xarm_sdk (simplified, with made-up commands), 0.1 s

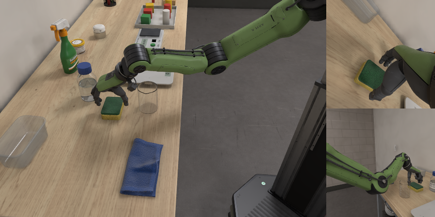R 576 -530 949, -16 -15 -98, 68 -73 0, 80, tips 15 -1 124, 24 94 125, 6 95 125, -10 40 66. Camera 928 170 1551, -49 -59 -64, -77 64 -1
arm.set_servo_cartesian([576.4, -530.3, 948.5, 179.9, 12.5, 43.2])
arm.set_gripper_position(712)
arm.move_thumb(14.8, -1.0, 124.4)
arm.move_index(23.9, 94.2, 125.3)
arm.move_middle(6.5, 94.7, 125.2)
arm.move_ring(-9.8, 40.1, 65.9)

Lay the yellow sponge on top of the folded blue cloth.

arm.set_servo_cartesian([576.2, -530.5, 931.2, 179.9, 12.3, 43.1])
arm.set_gripper_position(670)
arm.move_thumb(14.9, 0.7, 124.4)
arm.move_index(23.8, 92.5, 125.3)
arm.move_middle(6.5, 93.1, 125.2)
arm.move_ring(-9.8, 40.0, 66.0)
